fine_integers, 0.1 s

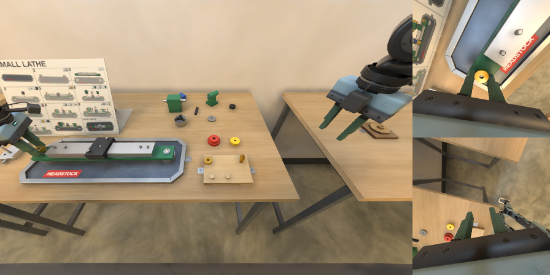R 467 -337 191, 1 1 -100, -89 -46 -1, 37. L 501 583 70, 1 0 -100, -93 -36 -1, 28. Base. Head 0 46. Camera 198 0 444, 69 0 -72, 0 -100 0
46676,-33661,19104,-26713,16274,4,3672,50069,58270,7020,-25806,17804,-138,2839,0,0,0,7,8085

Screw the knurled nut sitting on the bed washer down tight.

46635,-33695,19055,-26714,16272,7,3672,50069,58163,7020,-20461,23687,-77,36,-8,8,1,-1,8085
